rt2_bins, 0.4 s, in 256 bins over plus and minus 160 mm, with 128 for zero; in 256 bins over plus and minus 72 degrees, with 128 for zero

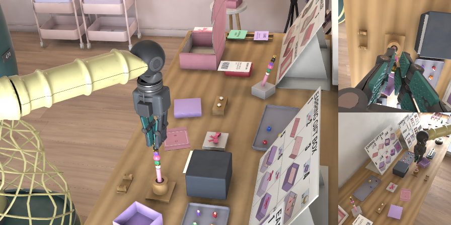R 760 -312 183, 0 -1 -100, 97 -25 0, 11. Camera 1055 -1343 945, -20 82 -54, 98 19 -8

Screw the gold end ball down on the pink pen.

0 131 127 128 128 128 87 232
